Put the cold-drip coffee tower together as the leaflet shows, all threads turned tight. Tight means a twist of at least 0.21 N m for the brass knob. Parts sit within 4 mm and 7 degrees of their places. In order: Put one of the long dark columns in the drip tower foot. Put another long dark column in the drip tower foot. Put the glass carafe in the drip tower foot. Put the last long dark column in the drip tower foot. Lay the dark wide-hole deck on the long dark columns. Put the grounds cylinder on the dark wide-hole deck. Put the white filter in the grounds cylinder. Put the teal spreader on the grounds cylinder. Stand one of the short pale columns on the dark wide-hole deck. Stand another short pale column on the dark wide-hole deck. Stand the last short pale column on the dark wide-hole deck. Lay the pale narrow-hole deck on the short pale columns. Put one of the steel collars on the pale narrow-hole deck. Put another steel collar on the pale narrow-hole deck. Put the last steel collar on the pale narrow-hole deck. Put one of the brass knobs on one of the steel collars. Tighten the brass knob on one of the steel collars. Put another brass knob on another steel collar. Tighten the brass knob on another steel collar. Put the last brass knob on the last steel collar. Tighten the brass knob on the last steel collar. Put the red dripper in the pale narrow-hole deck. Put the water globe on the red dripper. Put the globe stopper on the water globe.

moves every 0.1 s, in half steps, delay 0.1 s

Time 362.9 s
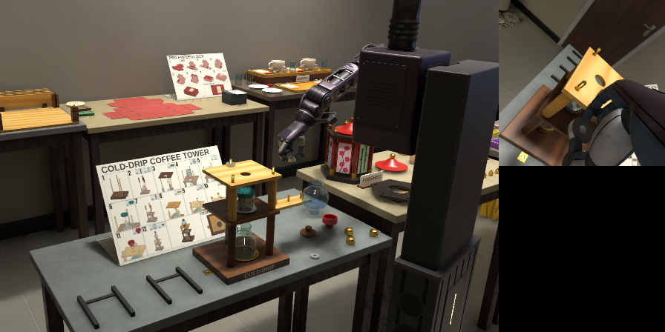C519 R534611603501600500421501439013t515521591i514555591m505538553r491535547l482535543e594540658

R436472440500454500500
R457496455498468500500
R479518475498482500500
R494524491
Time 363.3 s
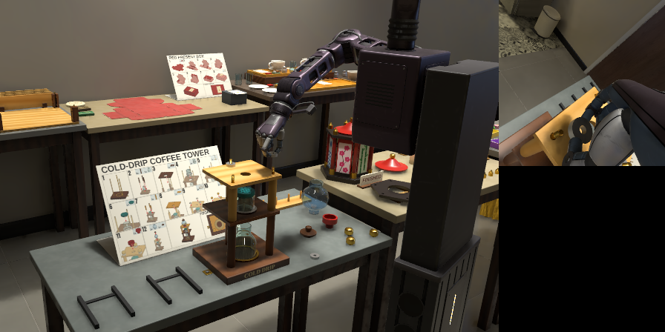C519 R522608593501600500441500419013t515521591i514555591m505538553r491535547l482535543e579538652

R499514496t499505497r500501500
hold
hold
hold
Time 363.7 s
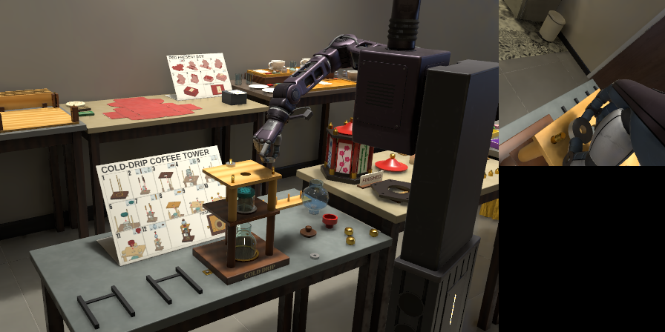C519 R522610592500600499442500418013t514521591i514555592m505538553r491536547l482535543e579539652

hold
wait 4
R504500497
R508502497
R509504496
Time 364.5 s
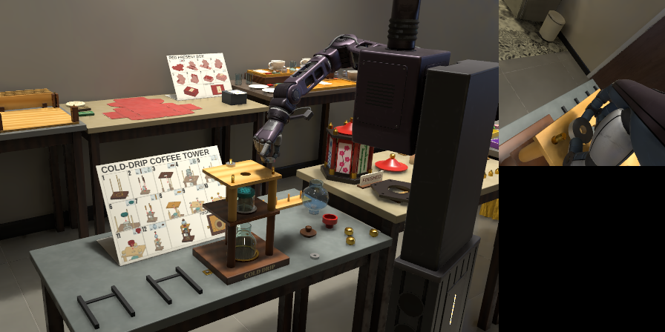C519 R522611592501600499442500418013t514521591i514555592m505538553r491536547l482535543e579539652

R509506496
R509506496
R508506499
R506506497
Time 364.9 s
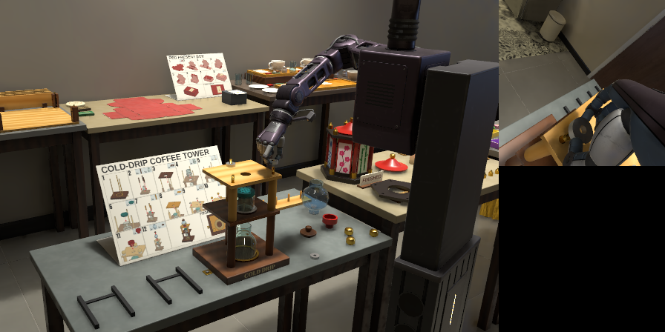C519 R524612592500600499442500418013t514521591i514555592m505538553r491536547l482535543e580539653

R504508497
R501508496e493498495
R499510496
R499508496
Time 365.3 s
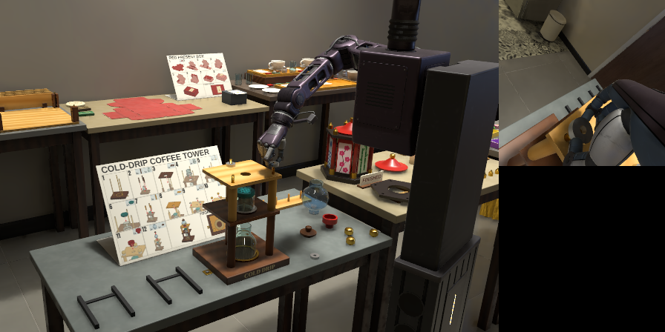C519 R525614592501600499442500418013t514521591i514555592m505538553r491536547l482535543e579540652

R500508498
R500510498
R500510498
R500510498
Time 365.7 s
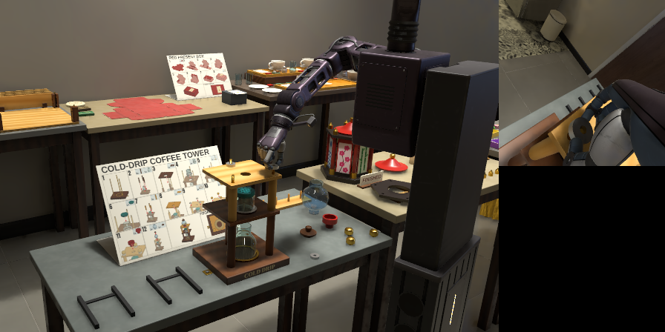C519 R525616592501600499442500418013t514521591i514555592m505538553r491536547l482535543e579541652

R500510498
R499510496
R499510496
R501512496
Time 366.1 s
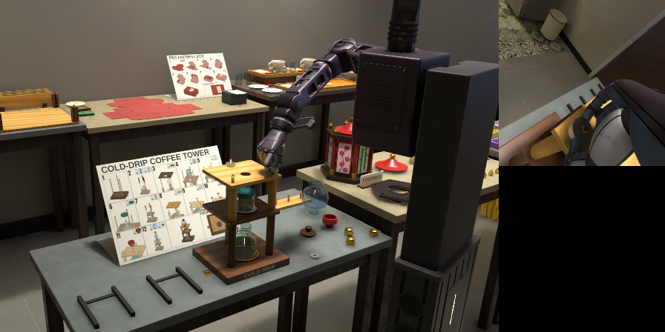C519 R525618592501600499442500418013t514521591i514555592m505538553r491536547l482535543e579543652

R502512498
R500508498
R499504496
hold
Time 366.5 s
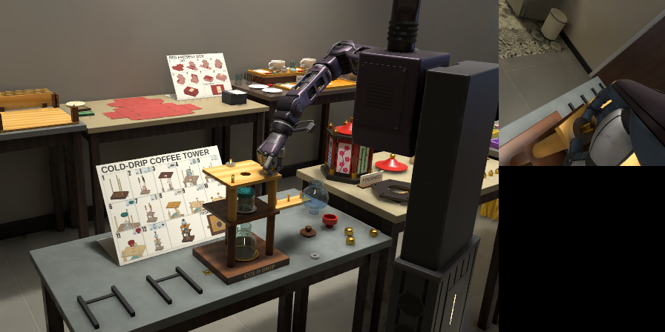C519 R525620592501600499442500418013t514521591i514555592m505538553r491536547l482535543e578544652

hold
hold
R500498498t500503499i501496499
R500496498500502500500t499500500i500499500
Rt500498500i500502500
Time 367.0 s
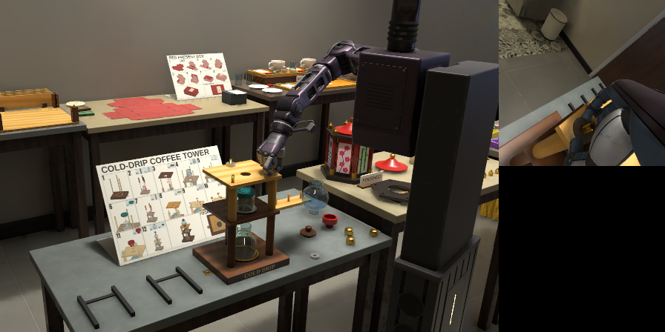C519 R525620592501600499442500419013t514521591i514556592m505538553r491536547l482535543e578544652

Rt499495500i499504499
Rt500491500i499510499m500499502r500500501l500500501
Rm500500505r500500503l501498502
Rt500496500m500500505r500498505l500498504
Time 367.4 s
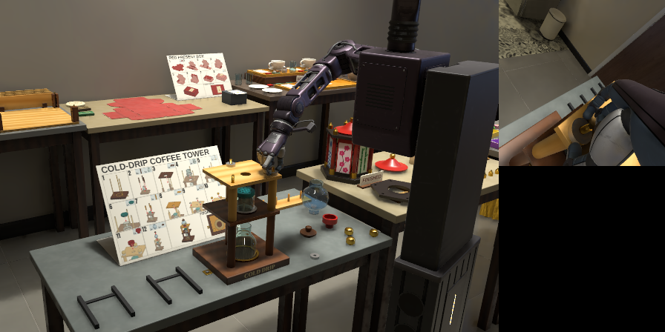C519 R525619592500600499441500419025t513513591i513565591m505537555r491536548l482534544e579544652

Ri500501500m500500505r500499503l500499503
R501486496m500499504r500498503
R501464496m500499504r500499504l501500501
R512452500500494500500r500499503l501500501
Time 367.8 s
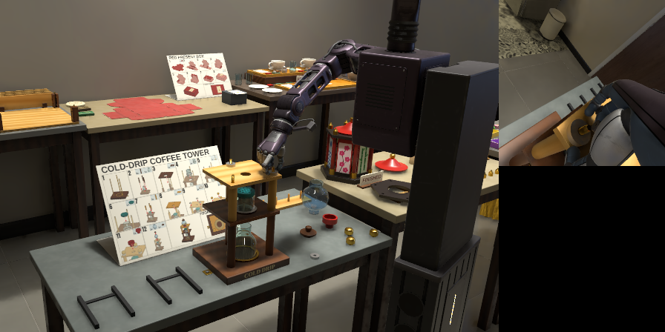C519 R525616592500600499441500419026t513512591i513566591m505536561r492534553l482533547e579542652

R531456505502482500500l500500501
R557482510502468500500r500500501l500500501
R582516516500452500500l500500501
R593552520500446500500l500500501e557550520
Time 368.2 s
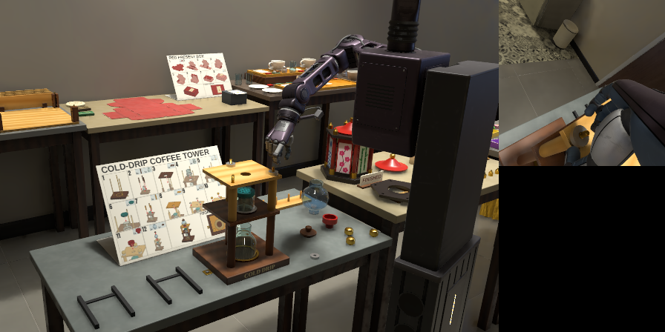C519 R535613595500600500459500409026t513512591i513566591m505536562r492533555l482533548e588542656

R591580518500448500500l500500501e545558512
R578600516502454500500l500500501e529560505
R565614513502460500500l501500501e520570498
R553622511502468500500e508576490
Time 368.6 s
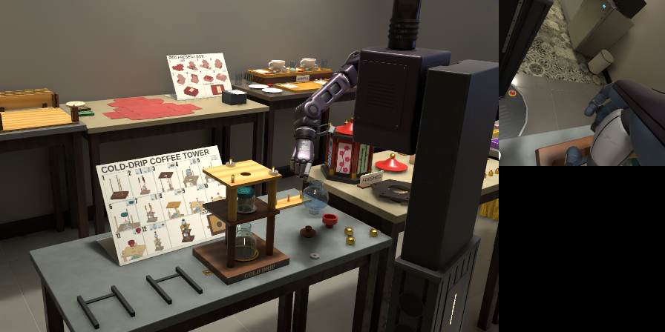C519 R550628598500600500488500401026t513512591i513566591m505536562r492534555l482533549e594551658

R544626508500474500500e501578484
R532628506500480500500e494580477
R523628504502486500500e493582471
R514624501502492502500e492582465
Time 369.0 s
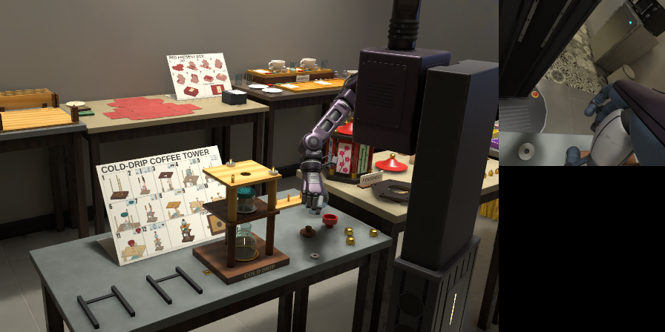C519 R559657600501600500506500400026t513512591i513566591m505536562r492534555l482533550e595571653

R508610501502496502500e494574465
R504588499e494560467
R502564500
R500540498
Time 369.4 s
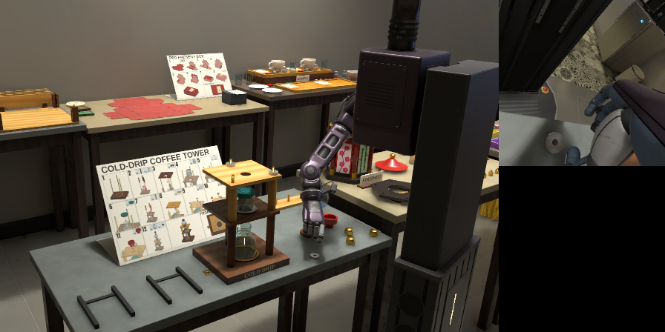C519 R560677601500600500508500400026t513512591i513566591m505536562r492534555l482533550e593584646

R500518498
hold
hold
hold
R498522500
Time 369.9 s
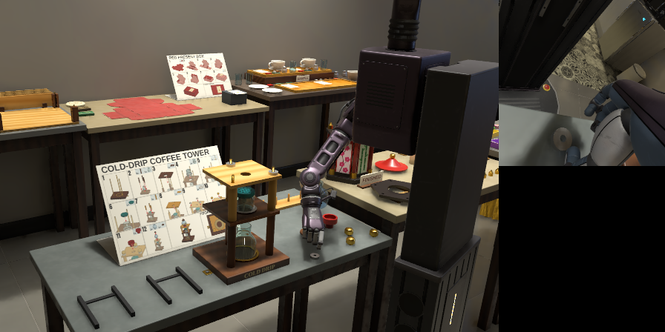C519 R560679601500600501508501400026t513512591i513566591m505536562r492534555l482533550e593586645

R496546501
R498556498
R498546498500498500500
R500528498
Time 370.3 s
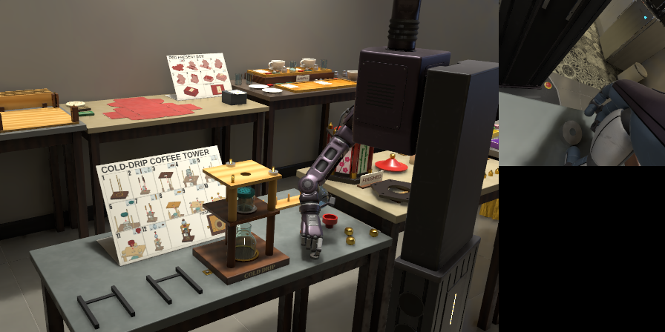C519 R560686601500600501508501400026t513512591i513566591m505536562r492534555l482533550e593591641

hold
hold
hold
hold
Rt500501500
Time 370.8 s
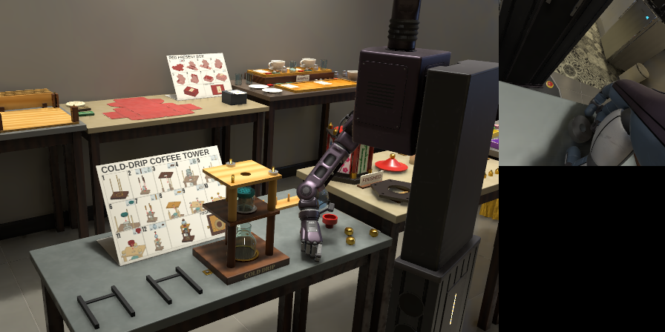C519 R560690601500600500508500400026t513512591i513566591m505536562r492534555l482533550e593594638

R498500500
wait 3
Rt500504500i500495501
hold
Rt501504500i501495500
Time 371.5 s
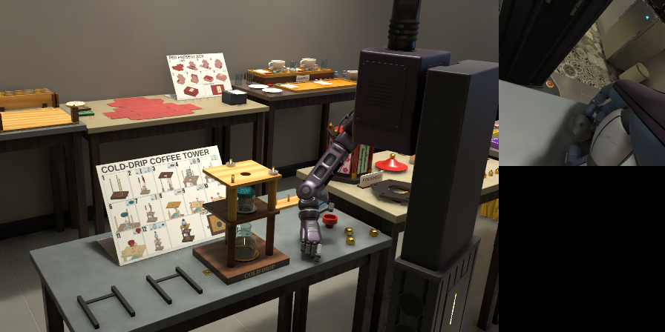C519 R560690601500600500508500400022t513515591i513564592m505536562r492534555l482533550e593594638

Ri501495500
Ri501495500
Rt500502500i500495500
Rt500503500i500495500
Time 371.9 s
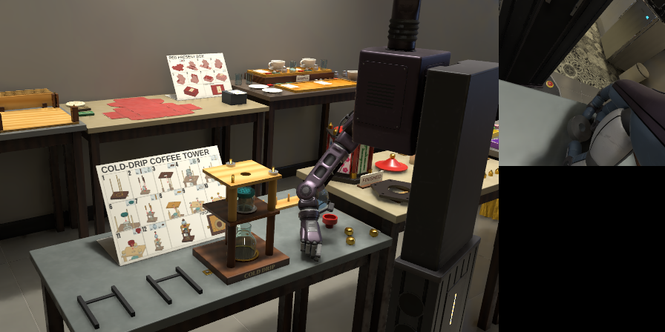C519 R560690601500600500508500400017t514518591i514558592m505536562r492534555l482533550e593594638

Rt500504500i500495500
Rt500500499i500499500
Rt500502498i500497498m500500499r500500499
Rt500505498i501495497m500500497r500500498l500500498
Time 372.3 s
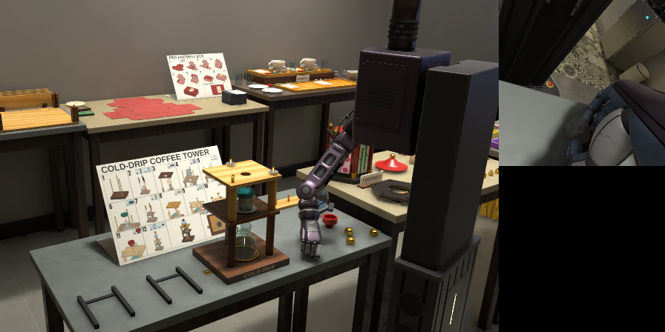C519 R560690601500600501508501400014t514519590i514555592m505536562r492534555l482533550e593594638

Rt500507498i501494497r500500497
Rm500500497
Ri501492497m500500497r500500498l501500498
Rr500500498
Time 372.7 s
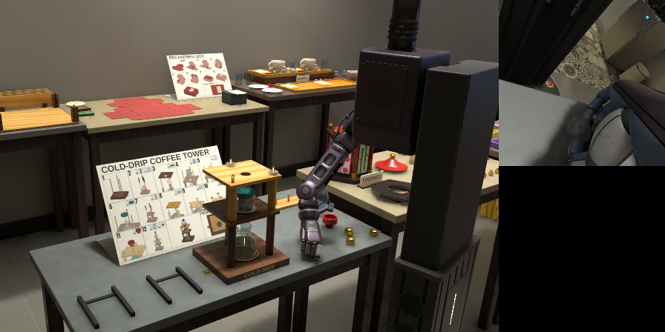C519 R560690601500600500508500400012t514521591i514555591m505536558r492533552l482533547e593594638

Rm500500497r500500498l501501498
hold
R500496500m500500497r500500498l500500498
R500470500e500474520
R500438498e501452540
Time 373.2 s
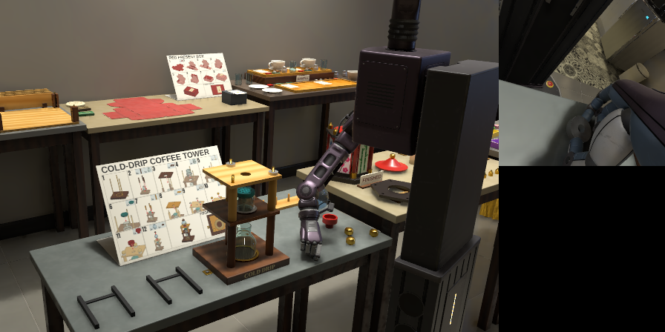C519 R560689601500600500508500400012t514521591i514555592m505536554r492533550l482534545e593592640

R497404494500502500500t501505498m500501499r500501498l500501499e504428554
R494380491500504500500e504414558
R485366484500510500500e501408551
R479366473500516498500e495410540
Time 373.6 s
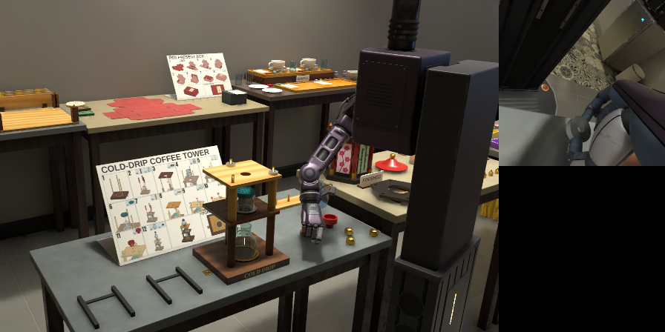C519 R559669600499600501506501400012t515521591i514555592m505537553r492534548l482534544e593576651

R469370463500522498500e485416527
R460374456500526498500e477420518
R448380450498532500500e467426508
R439386446498536500500e457426500
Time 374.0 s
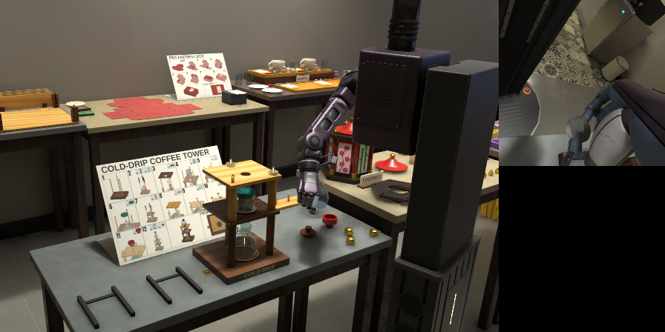C519 R552642593500600501490501400012t515521591i514555592m505537553r492534548l482534543e588559655

R431394443498542498500e452438490
R423400443500546498500
R411408447500552500500
R402414453498554500500
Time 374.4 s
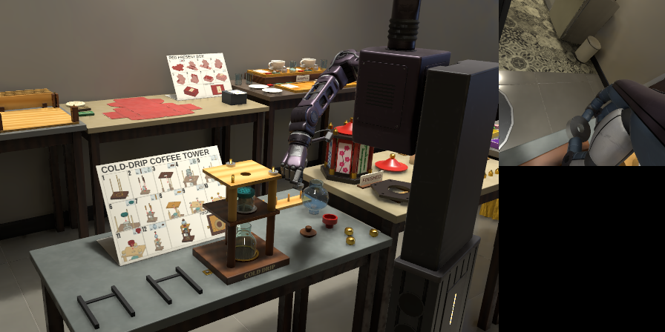C519 R539623584500600501466501406012t515521591i514555592m505537553r492534548l482534543e580550653

R391422459498560500500
R384432466498560500500
R378446475498562500500
R378464488500560500500t499505498r500501499l500501499
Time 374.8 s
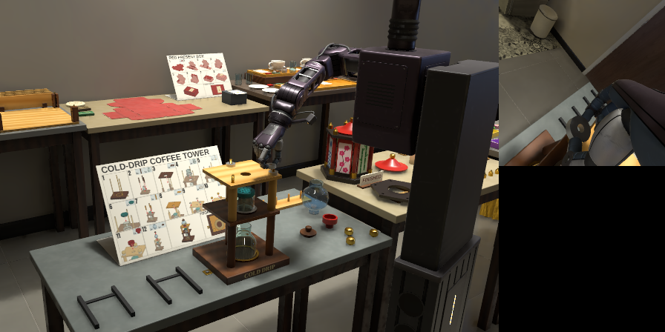C519 R515606575500600500429500430012t515521591i514555592m505537553r492534548l482534543e565545644

R396494496500552500500
R419520500500538502500e460522460
R454538502500522502500e477526476
R482544501r499501500
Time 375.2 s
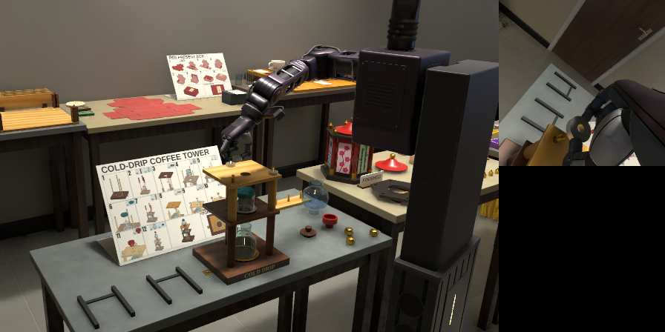C519 R495605574500600500410500456012t514521591i514555592m505537553r492535547l482535543e557548636

R498532500500504500500
hold
hold
hold
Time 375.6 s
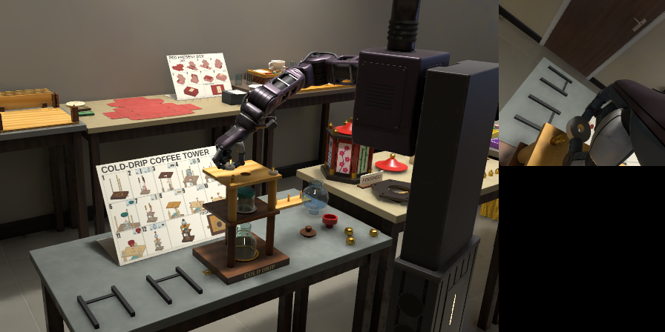C519 R494610574500600500409500459012t514521591i514555592m505537553r491536547l482535543e557551635

hold
hold
R502500498
hold
R502500498
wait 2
R504502497
R508504497
R509506496
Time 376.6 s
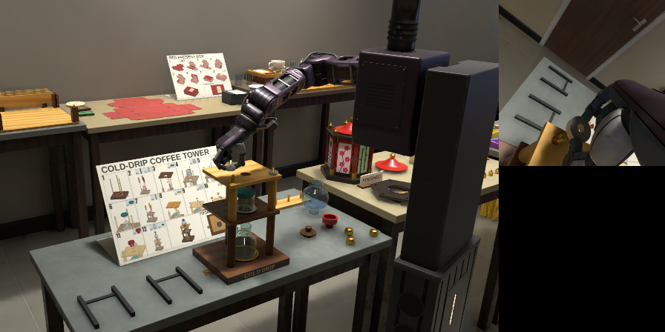C519 R495611574500600500409500459012t514521591i514555592m505537553r491536547l482535543e557551635

R509506496
R508506497
R506508497
R504508497
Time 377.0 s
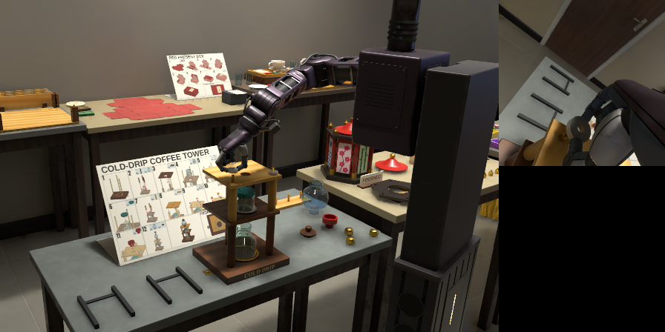C519 R496612574500600500409500459012t514521591i514555592m505537553r491536547l482535543e557553636

R502510498
R500510498
R500510498
R500508498
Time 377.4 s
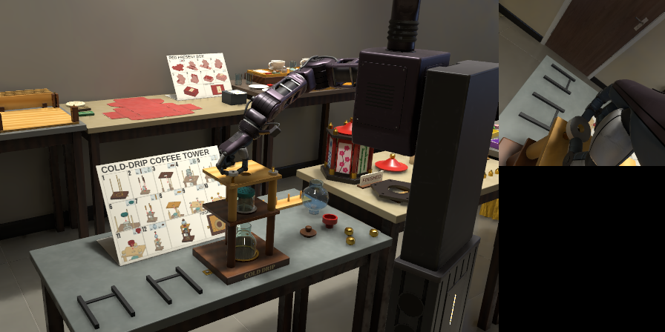C519 R496615574500600500409500459012t514521591i514555592m505537553r491536547l482535543e557554636

R502508498
R502510498
R502512498
R500512498
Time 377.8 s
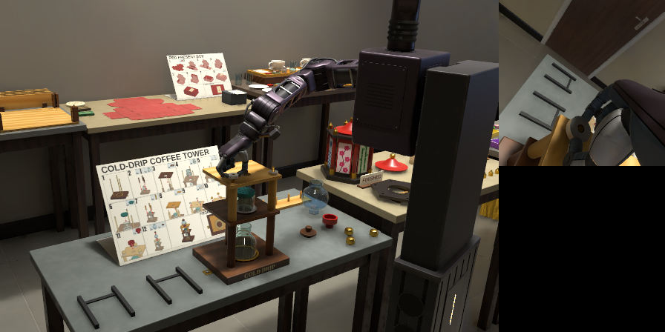C519 R496616574500600500409500459012t514521591i514555592m505537553r491536547l482535543e558555636

R500512498
R502512498
R502512498
R502508498
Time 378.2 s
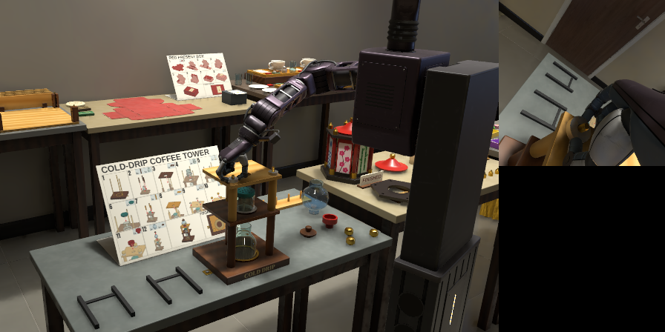C519 R496619574500600500409500459012t514521591i514555592m505537553r491536547l482535543e558557635

R500504498
hold
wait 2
Rt499503499i501496498
R502500498500502500500t500501500i500499500
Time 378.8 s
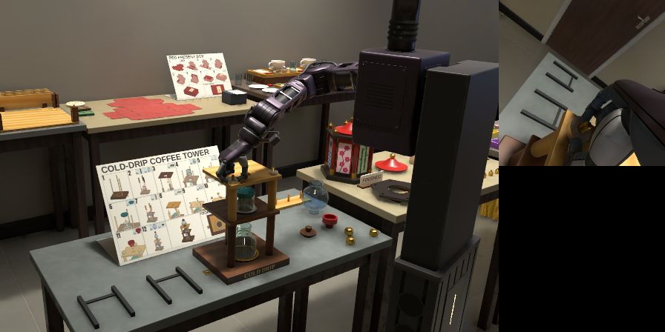C519 R496620574500600500409500459012t514521591i514555592m505537553r491536547l482535543e558558635

R502500498500504500500t500498500i500502500
R500500498500504500500t500495501i500504500
R500500498500504500500t499491500i499511500m500500502r500500501l500499501
R500498498t497490500i498511499m500500505r500499504l501497503
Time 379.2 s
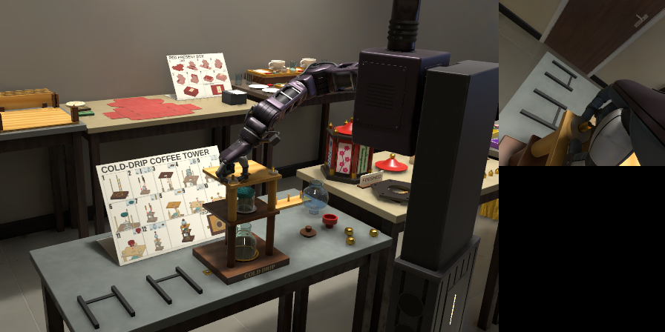C519 R496620574500600500408500461017t514518591i514559592m505537553r491536547l482535543e558559635

R502484498500502500500t497491499i499506499m500500505r500499503l500499503
R502468498t499495499i500501500m500500505r500499505l500499503
R502462498t501501499m500500504r500499504l500500504
R500466498t502504499i500499500m500499503r500499504
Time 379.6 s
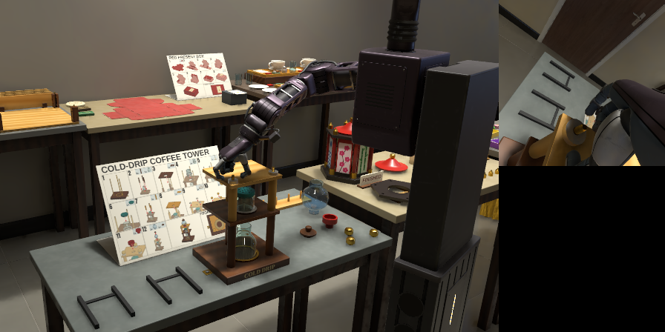C519 R497616574500600500408500462030t512509591i513567591m505537559r491534552l482533546e558556636

R500480498m500500502r500500502l501500503
Rt501502500r500500501
Rm500500501r500500501
hold
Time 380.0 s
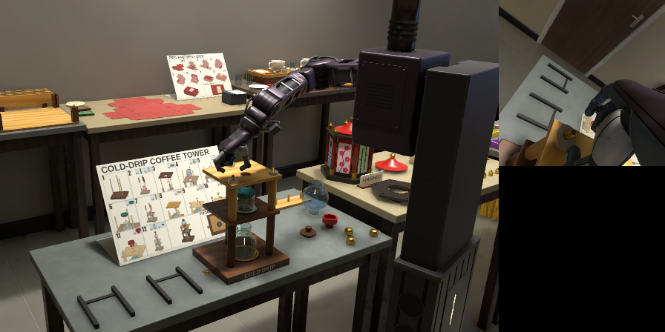C519 R496612574500600499408500462026t514513590i513566591m505537562r491534556l482533550e558554636

hold
Rt500500501i500501502
Rt500496506i500506508m499501509
Rt501489512i502514513m499512529
Rt500481512i505519510m499531539
Rt500482506i506514504m501548531
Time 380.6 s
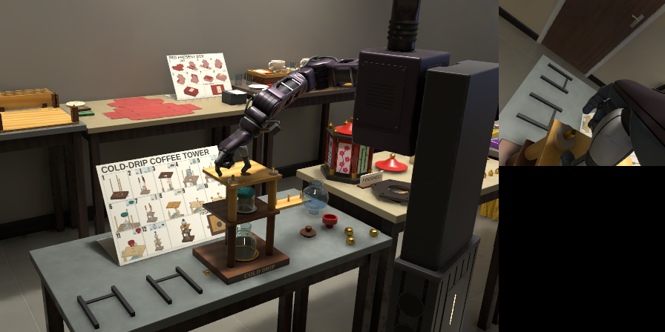C519 R496612574500600499408500462050t514502603i515582604m504547592r491534556l482533550e558554636

Rt499489501i504505501m501537514
Rt499495499i503503500m501522502
Rm500510499
hold
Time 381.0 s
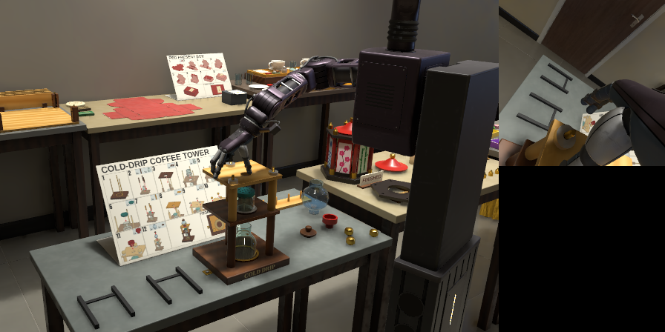C519 R496612574500600499408500462081t513490603i520588605m505586605r491534556l482533550e558554636

Rt500499500m500503500
hold
hold
R504470499t500512501i500488501m500488500e498470502
R511442504502498500500t500513501
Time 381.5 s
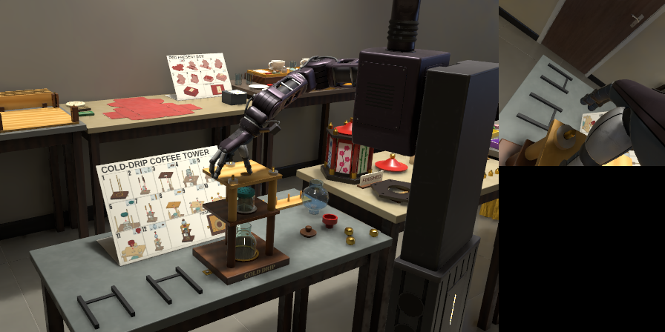C519 R497611574500600499408500462081t513491604i520585606m505587606r491534556l482533550e558553636

R533430516502492500500t500512501i500489500m500489500
R563438531500484500500i500498499
R592460548500476500500t500503499i500497500m500495500
R610488559500470500500t500503498i500497500m500496500
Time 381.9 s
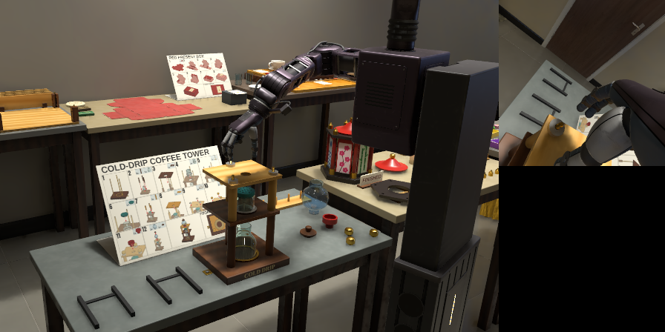C519 R507599580500600500412500453058t513504605i520575605m505575605r491534556l482533550e567543645

R620512566500468498500t500498500i500496500m500496500
R620526566500468498500t500502500i500498500m500498500e622496557
R617538562500468498500t500504500m500498500e624496547
R615544561500470498500t500502500m501500500
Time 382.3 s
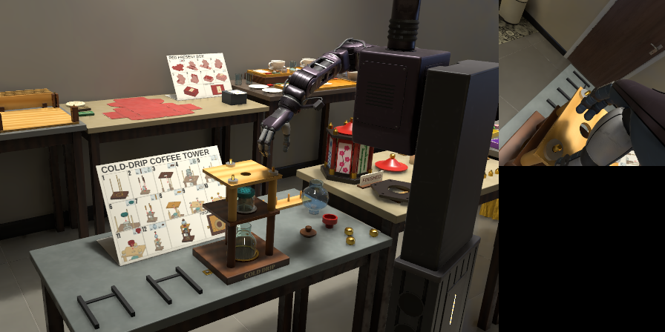C519 R531603594500600500424500435053t513506605i520572605m505572605r491534556l482533550e591542657

R614550559500470498500t500501500i500498500m500499500
R612554559502470498500i500501500m500501500
R610558557502470500500i500501500
R608562558500470500500
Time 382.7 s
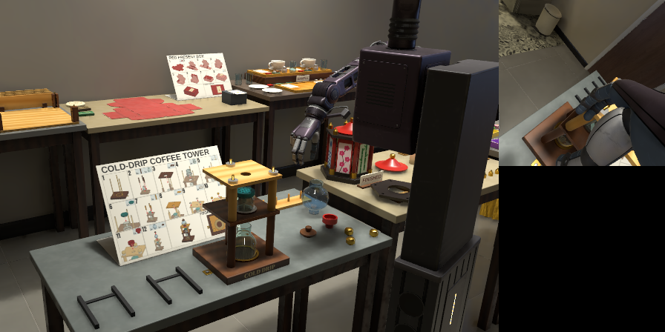C519 R554613606500600500439500421052t513507605i520572606m505572605r491534556l482533550e617545660

R606564558500472498500
R606568558502472498500e606530477
R604570556502472498500
R601572555502472498500
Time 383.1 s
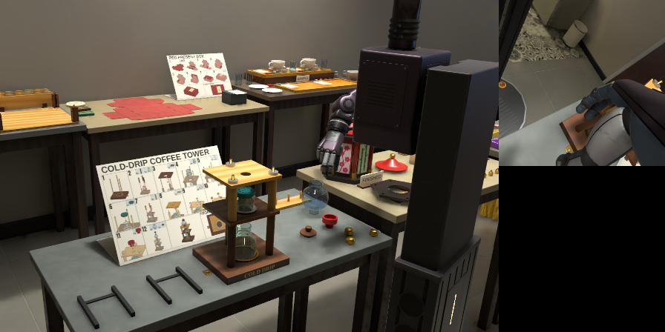C519 R575627618500600500455500410052t513507605i520572606m505572605r491534556l482533550e638550656

R599576555502472500500
R597580554502472500500
R593582552502474500500
R588586551500476500500
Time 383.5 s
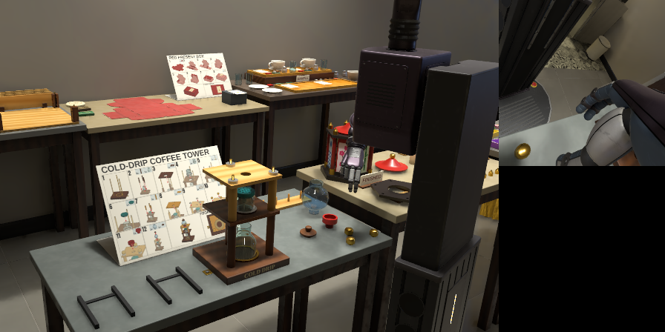C519 R593641628500600500471500404052t513507605i520572606m505572605r491534556l482533550e645552653

R586592549502476500500
R579596545502476500500
R561594536502482500500
R543590525502486500500
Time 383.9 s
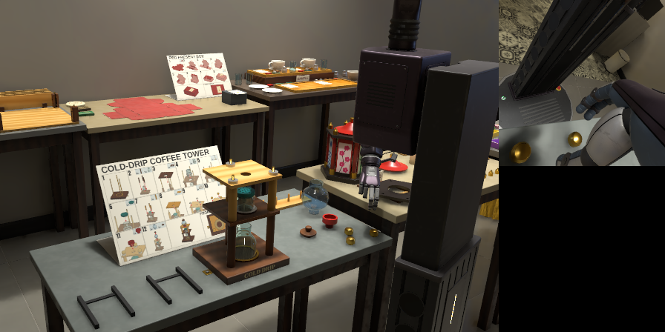C519 R610660638500600500486500401052t513507605i520572606m505572605r491534556l482533550e644558652

R523574514
R509552504
R502528500
hold
